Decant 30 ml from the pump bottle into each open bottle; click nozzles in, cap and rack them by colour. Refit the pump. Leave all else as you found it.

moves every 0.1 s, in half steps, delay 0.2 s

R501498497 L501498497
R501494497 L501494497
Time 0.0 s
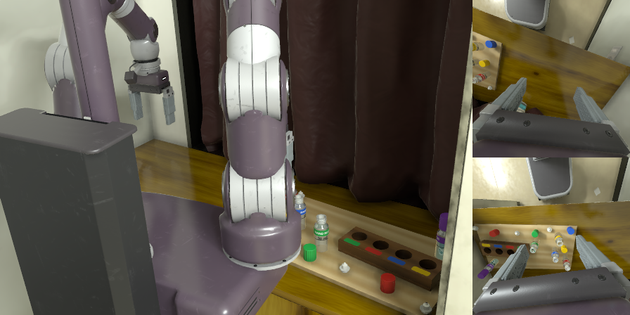C524 R506629512500600501412500548094e503525459 L438620575500600500412500548094e426529515

R499484498e500484500 L501482497e500484500
R499468498e499468503 L499466498e500468500
R501454497e500456500 L499454498e500456500
R501444497e500454493 L501444497e501454497
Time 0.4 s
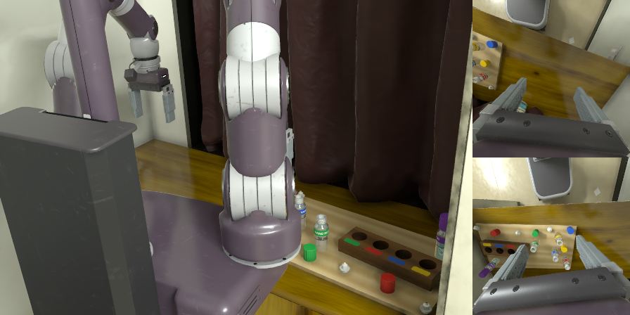C524 R506626512500600501412500548094e503524459 L438617575500600500412500548094e426528515

R501446497e500454496 L501446497e501454497
R501454497e500456500 L501454497e500456500
R501458497e501458502 L501456497e500458500
R499456498e500458500 L501454497e500456500
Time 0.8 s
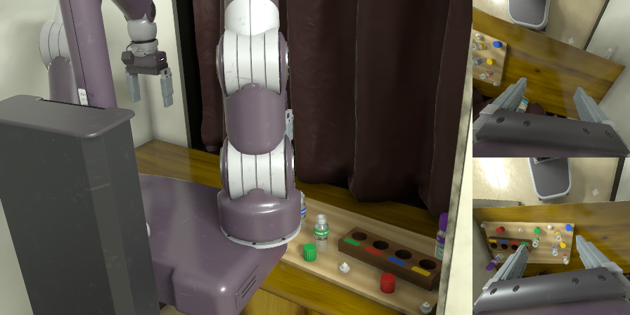C524 R506614512500600501412500548094e503512458 L438606575500600501412500548094e426516514

R499456498e500456500 L499454498e500456500
R501456497e501456502 L498456497e500458500
R501458497e501456502 L501458497e500460500
R501466497e501460506 L501466497e502462503
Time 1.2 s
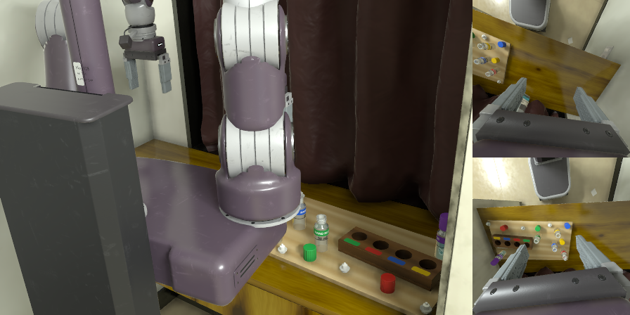C524 R506606512500600501412500548094e503506458 L438598575500600500412500548094e426509514

R500480496e501472509 L501480497e501472506
hold
R499498498
hold
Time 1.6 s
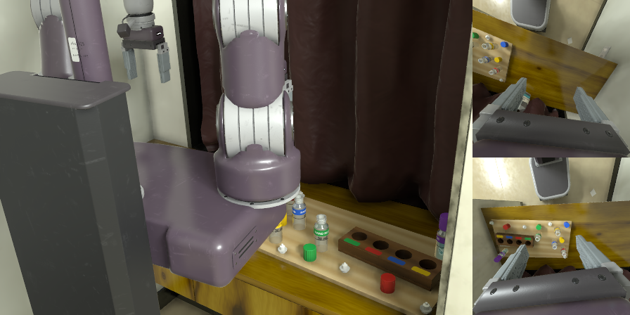C524 R506601512500600500412500548094e503497460 L438592575500600500412500548094e426501515

hold
hold
B502503500
B508511501
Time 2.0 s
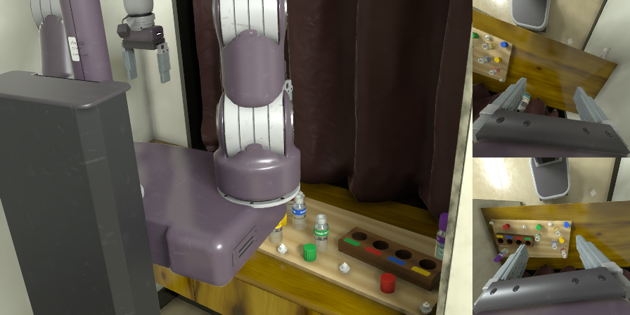C524 R506601512500600501412500548094e503497460 L438592575500600500412500548094e426501515

B517522501
B525533502
B531541502
B535547503
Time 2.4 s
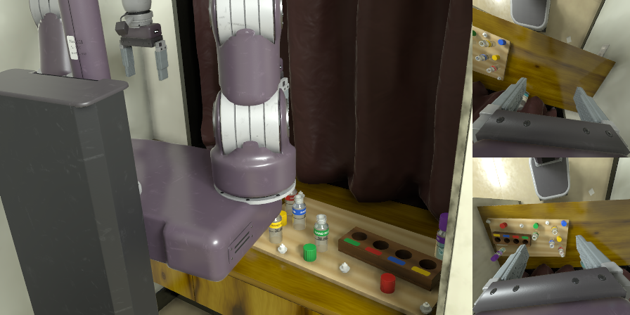C524 R502600520500600501412499548094e499497469 L434591582500600501412499548094e421501524

B537551503
B538552503
B536549502
B533544502
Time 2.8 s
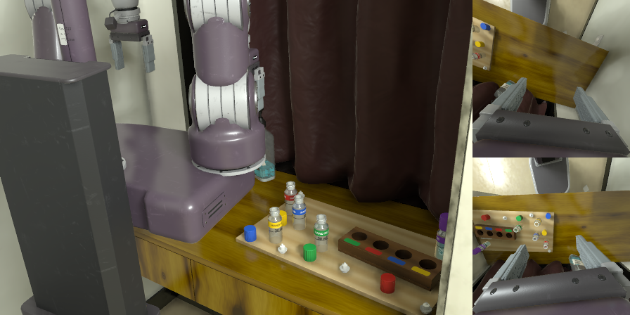C524 R490601545500600500412500547094e488497493 L421592607500600500412500547094e410501547

B527537502
B521528502
B513517501
hold
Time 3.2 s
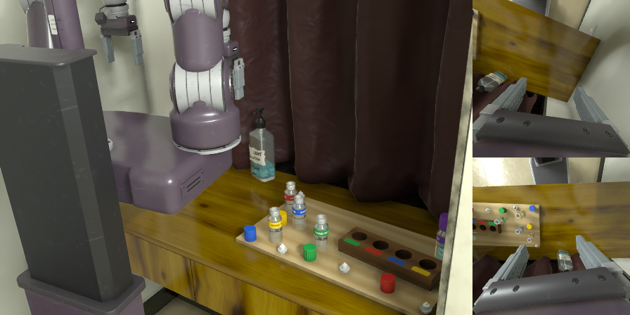C524 R480601564500600500411500546094e479497511 L411593626500600500412500547094e400501565

hold
hold
hold
hold
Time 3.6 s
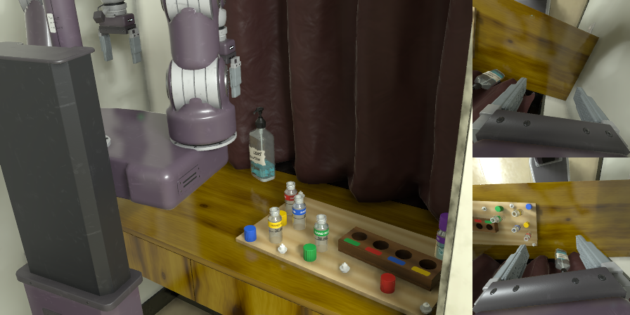C524 R480601565500600501411500546094e478497512 L411592626500600501412500547094e400501566

hold
hold
hold
hold
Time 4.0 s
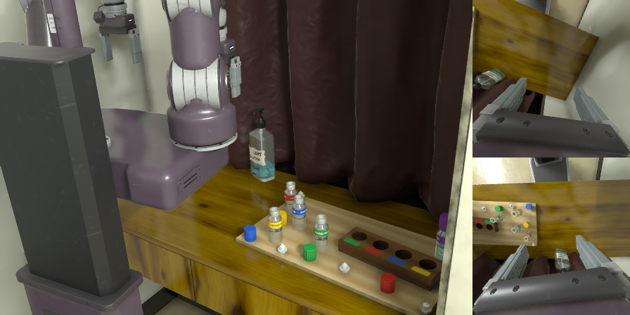C524 R480601566500600500411500546094e478497513 L410592627500600500412500547094e400502567

hold
R508512490500504500497
R515528482500512500489
R527550467500520500500
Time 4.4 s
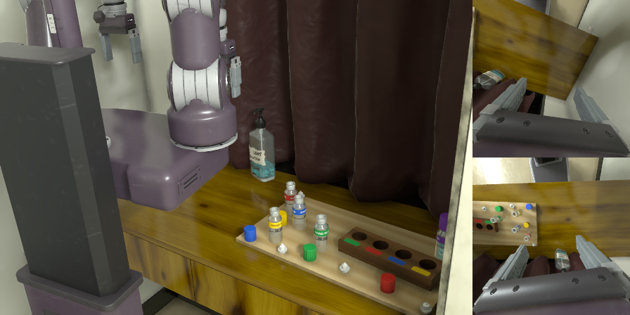C524 R480601565500600501412500547094e478497513 L411592627500600500412500547094e400501567

R539568456500526500490
R549586445500534500500
R554596439500538500490
R557602435500540500500
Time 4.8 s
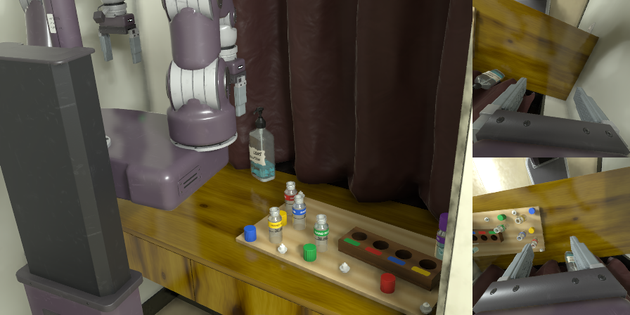C524 R487613558500600500420499560073e481500516 L411592627500600500412500547094e400501567

R558602434501540497490
R557602435501542497500
R555600436501540497492
R551592441501536497500
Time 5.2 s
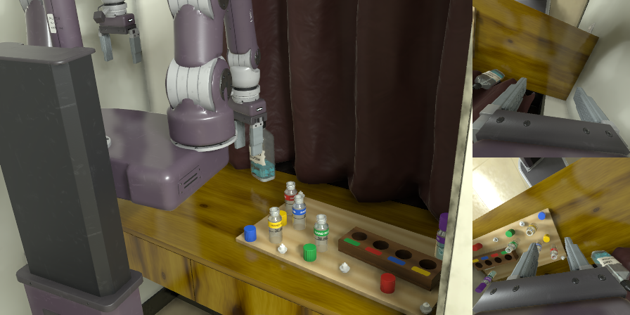C524 R500638544499600500444500583053e494513528 L411592627500600500412500547094e400501567

R544580450500532500497
R531558463500524500500
R519538474501516497500
R509518488501508497500
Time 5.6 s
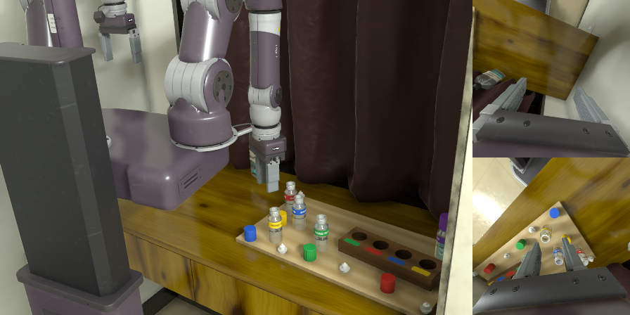C524 R509654535499600500463500593042e507525532 L411592627500600500412500547094e400501567

hold
R499500498
hold
R501502497
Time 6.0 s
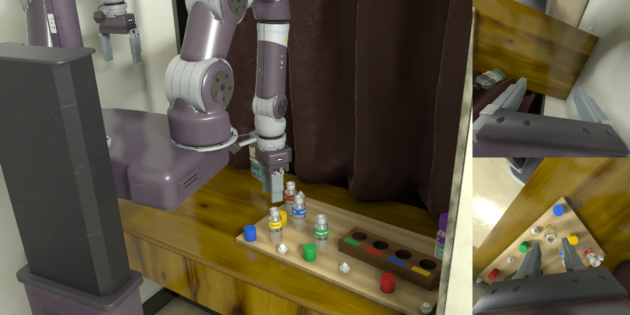C524 R511657532500600500468500595042e512530532 L411592627500600500412500547094e400501567

R502512499
R503524498500500500496
R503536498
R503544498
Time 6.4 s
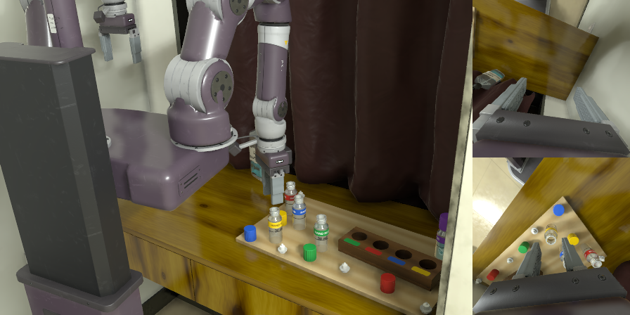C524 R512659532500600500467500595040e512532533 L411592627500600500412500547094e400501567

R502540499
R501530497
hold
R499504498502500499482
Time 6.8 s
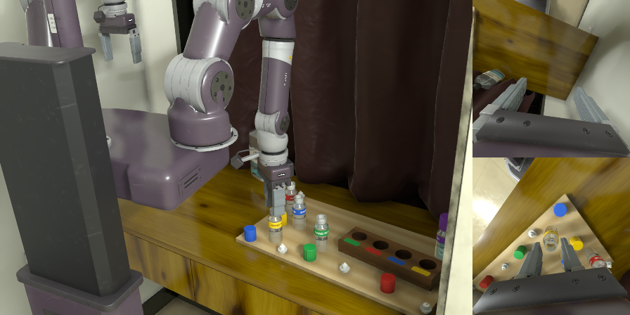C524 R512669532500600500468500595038e515542536 L411592627500600500412500547094e400501567

hold
hold
hold
R499494498
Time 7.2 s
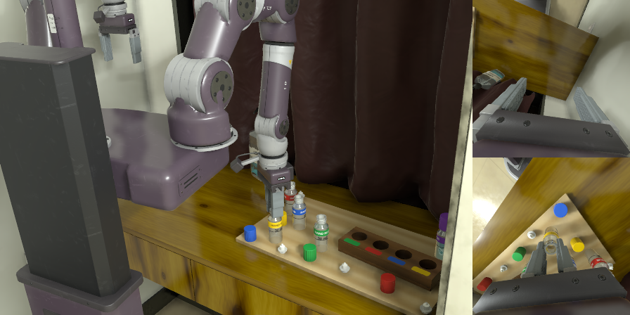C524 R512669532500600500467500595023e516543536 L411592627500600500412500547094e400501567

R499480498500500500496
R499464498
R494452501
R481448504500498500500
R452464513498496501500
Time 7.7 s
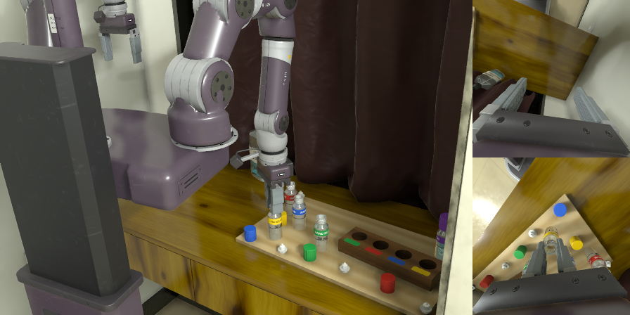C524 R512665532501600500468500595022e514539535 L411592627500600500412500547094e400501567

R421482524498494501500
R397494534500492500500
R385500537501492502500
R382508536501492502500
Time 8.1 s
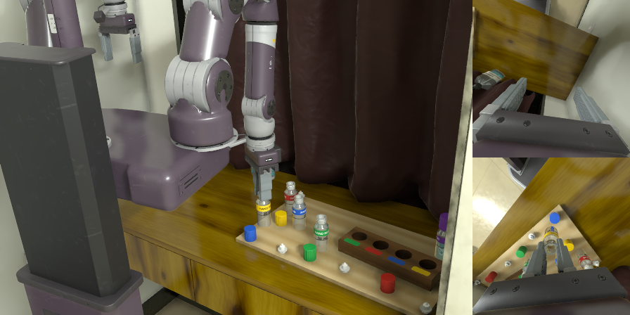C524 R503658536501600499465501594022e503531537 L411592627500600500412500547094e400501567

R391520533502492503500
R425546522502494503500
R460566510
R486562504501498502500
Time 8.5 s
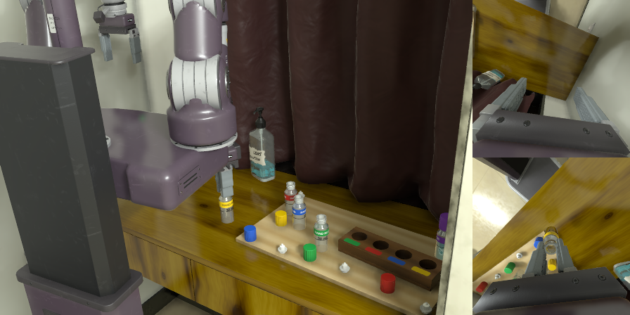C524 R479660544501600500460501592022e478533545 L410592627500600500412500547094e400501567

R497542499
R501520497
R500506496
hold
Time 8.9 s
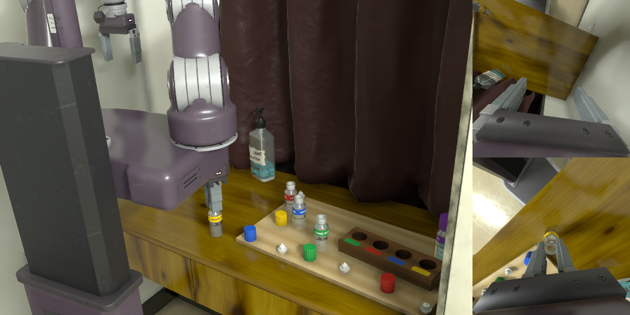C524 R473672546500600500458500591022e473545550 L411592627500600500412500547094e400501567

hold
R500500500500500500514 L502502503503510501500
R500498500 L506506510507520500500
R501482497 L509510518513536502500
